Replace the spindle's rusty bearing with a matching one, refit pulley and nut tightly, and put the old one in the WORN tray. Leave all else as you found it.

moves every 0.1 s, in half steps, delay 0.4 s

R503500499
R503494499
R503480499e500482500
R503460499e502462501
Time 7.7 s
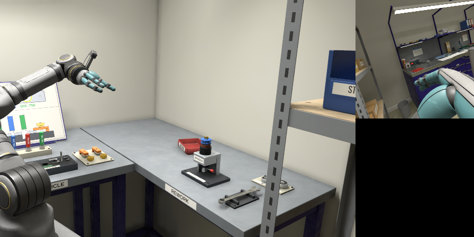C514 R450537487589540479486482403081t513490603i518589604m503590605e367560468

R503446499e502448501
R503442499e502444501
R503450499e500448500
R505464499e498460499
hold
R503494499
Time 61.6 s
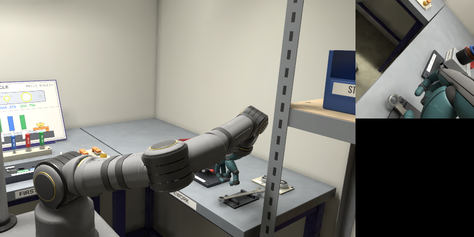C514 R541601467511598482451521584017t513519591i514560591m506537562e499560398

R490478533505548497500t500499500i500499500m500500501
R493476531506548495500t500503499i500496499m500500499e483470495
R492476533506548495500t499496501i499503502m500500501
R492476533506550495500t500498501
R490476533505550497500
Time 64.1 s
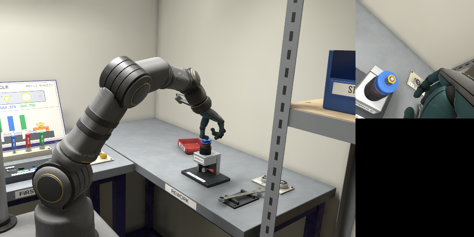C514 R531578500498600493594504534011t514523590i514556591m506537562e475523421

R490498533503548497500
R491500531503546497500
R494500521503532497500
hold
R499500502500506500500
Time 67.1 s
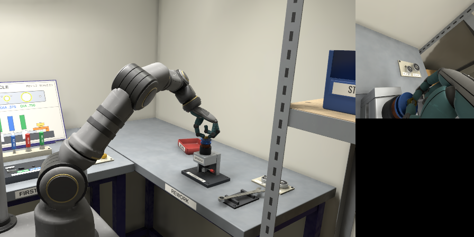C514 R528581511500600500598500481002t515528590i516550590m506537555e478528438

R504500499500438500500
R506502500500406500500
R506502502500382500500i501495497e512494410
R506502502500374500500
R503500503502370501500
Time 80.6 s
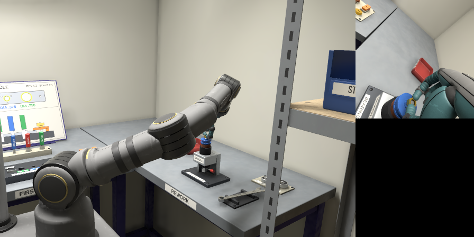C514 R529580512500600500468500595003t515527590i515549591m506537553e500553424

R499500496502638501500e417382465
R497502495502640501500t500499500
R499504498502640501500i500502500m500500504
R499500498502642501500m500500505e402416577
R501494498502642499500i499501501m500500505
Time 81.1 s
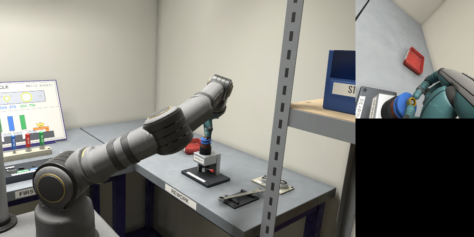C514 R529580512501600499507501600006t515525590i515552591m506536554e496545416

R501492498503644497500m500500505
R500492500501640496500e495518601
R498494499501620496500e513534591
R500498500499594498500
R499500498499558498500
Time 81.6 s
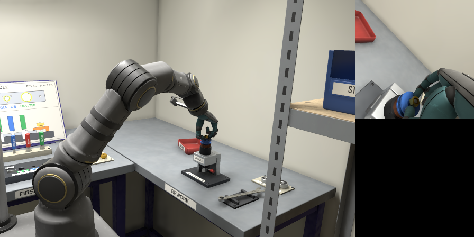C514 R528581511498600499589502546009t515524590i515554591m506536558e476524425

hold
hold
hold
hold
R502500501499500502500t500503500i501497500
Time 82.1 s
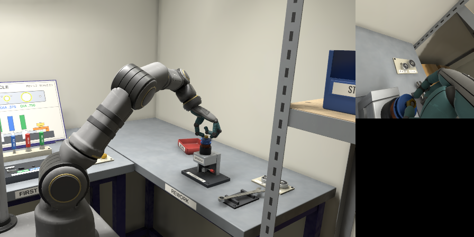C514 R529580511500600501595500467009t515524590i514555592m506536562e477529442

Rt500505500i501495500
hold
Rt500501499i500499499
Rt501506497i501495497m500501499
Rt501511494i502490494m500500497
R501500498500498500500t501513493i502489493
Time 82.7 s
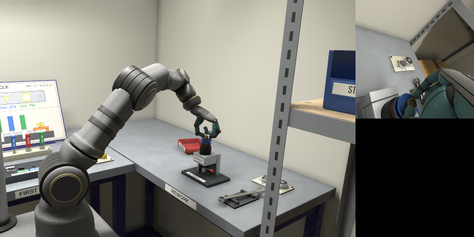C514 R528580511500600500593500464006t515526590i515552592m506536562e477530443

R502502499500490500500i502488494m500500497
R504502499500472500500t501513494m500500497
R506502500499436502500t501512495i502489495
R506502502499398502500t501511495i502490495m500500497e488466419
R506504502499372502500t501510496i502492496
R506504502499360502500t501508496m500500497e513490400
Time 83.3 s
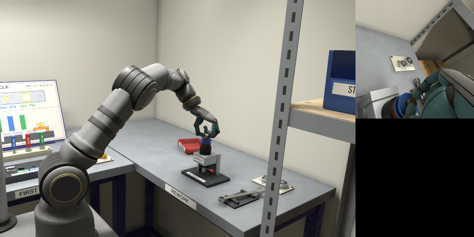C514 R528580511500600500594500465002t515528590i515549591m506536559e477529443

R503504503500358500500t501508497i501494497
R503502505502356501500t500507497m500501498e577556408
R503498505504356499500t500506498i500496498
R503496505504356499500
R503496503504358499500e601630499
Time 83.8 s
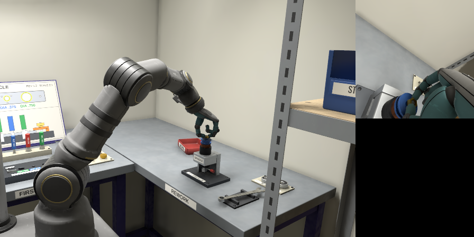C514 R529580511499600499594501534002t515528590i516549591m506536555e475524428

R503498505502360501500
R501500504502380501500t501505498
R499500504501406502500t500504498i500497498
R500500500501452502500t500501499i500499499
R501500498501498502500t499500500i500501500
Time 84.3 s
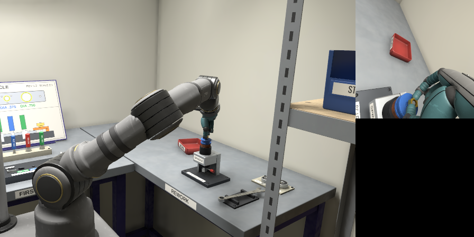C514 R529580512501600498519502598003t515528590i516549591m506537553e494541415

R503500497500556500500t499499500i500502500e490472449
R503500497500600500500t499498500i500502500
R501498496500628500500t500497500i500502500
R497500495502638501500t500497500i500503500e416380467
R497502495502640501500
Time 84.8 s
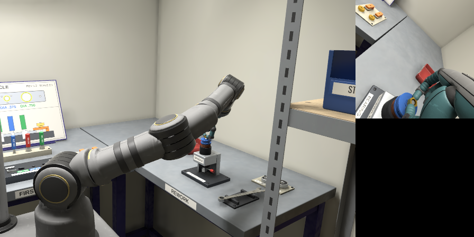C514 R529580512500600500463500593004t515527590i515549591m506537553e500553425

R497504495500642500500t499500500m500499503
R499500498501642498500t500501500m500499506e401418579
R501494498503642497500i499501500m500499506
R502492499503644497500m500500505
R501492498501640496500t500502501i500498501m499500505e498522599
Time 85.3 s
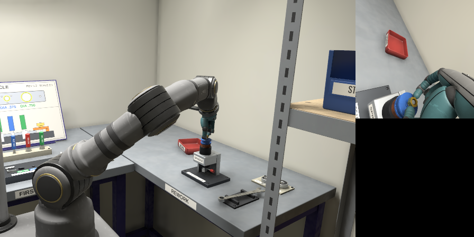C514 R529581511500600498546502589009t515523590i515553591m506537553e488534415

R500496500501620498500t500504501i500496501
R500500500499592498500t500505500i500495500
R500500500498546499500t500501499i500499499
R502500499498500499500t501506496i501495496m500501498
R504502499500444500500t502512494i502490494m500500497
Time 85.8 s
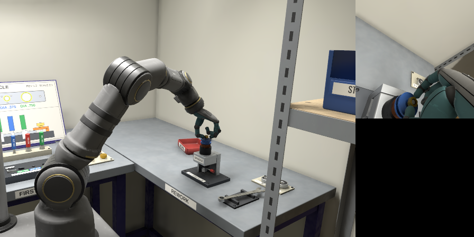C514 R529580511499600500600501506008t515524590i515554591m506536560e474524434

R504500499499400502500t502515492i502488493e486464421
R504500501499372502500m500500497
R503500503499360502500e513488402
R503502505500356500500t503512494i496492496m501500497
R503498505502356501500t504511496e579556409
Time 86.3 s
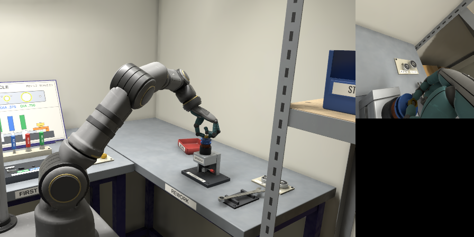C514 R529580511500600500598500478003t514527590i516549590m505536561e476527440

R503496505502356499500t505509496i496494497m500500497
R503494505504356501500t504508497i498494497
R503496505504356501500t503507497i499495498m500500498
R501498504504360501500t502506497i500496498m500501498e584624542
R501498504504378501500t501505498i501497498
